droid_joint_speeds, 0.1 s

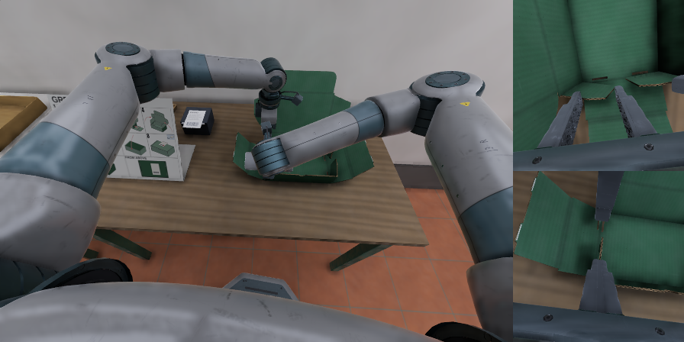R joints 87 10 -109 122 46 -87 114, 535 38 94, 54 6 -84, 9 -100 -1, 0. L joints 89 18 -101 84 88 -78 -18, 660 55 96, 3 0 -100, -99 -10 -3, 53. Torso joints 703. Base. Head 9 54. Camera 124 12 639, 57 9 -81, 16 -99 0

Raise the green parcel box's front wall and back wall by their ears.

[-0.01, -0.03, -0.12, -0.02, -0.36, -0.06, 0.08, 1.00, 0.04, 0.07, -0.09, 0.41, -0.28, 0.07, 0.40, 0.63, -0.012, 0.000, 0.000, 0.00, 0.00, 0.00]
